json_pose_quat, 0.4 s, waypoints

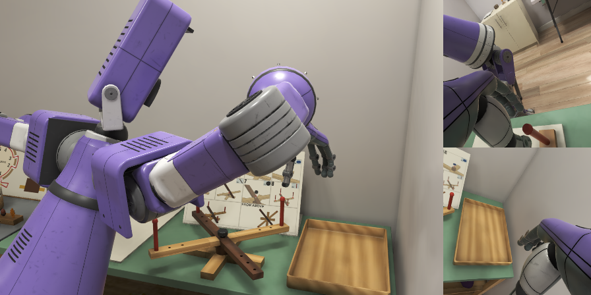R 404 -267 380, 0 0 -100, 100 0 0, 96, tips 15 -12 123, 21 106 124, 4 106 125, -13 107 122. L 125 510 145, 0 0 -100, 59 81 0, 38, tips 15 -20 125, 24 -73 126, 6 -74 126, -10 -41 66. Base. Camera -340 -862 699, 62 74 -26, 76 -65 0
{"right": {"position": [0.404, -0.267, 0.380], "rotation": [0.001, -0.706, -0.708, 0.000], "gripper": 0.096, "thumb": [0.015, -0.012, 0.123], "index": [0.021, 0.106, 0.124], "middle": [0.004, 0.106, 0.125], "ring": [-0.013, 0.107, 0.122]}, "left": {"position": [0.125, 0.510, 0.145], "rotation": [0.000, 0.311, 0.951, 0.000], "gripper": 0.038, "thumb": [0.015, -0.020, 0.125], "index": [0.024, -0.073, 0.126], "middle": [0.006, -0.074, 0.126], "ring": [-0.010, -0.041, 0.066]}, "base": [0.000, 0.000, 0.000]}

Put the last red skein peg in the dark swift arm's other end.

{"left": {"position": [0.125, 0.510, 0.111], "rotation": [-0.001, 0.310, 0.951, 0.004], "gripper": 0.020, "thumb": [0.015, -0.029, 0.125], "index": [0.024, -0.061, 0.126], "middle": [0.006, -0.063, 0.126], "ring": [-0.010, -0.041, 0.065]}}
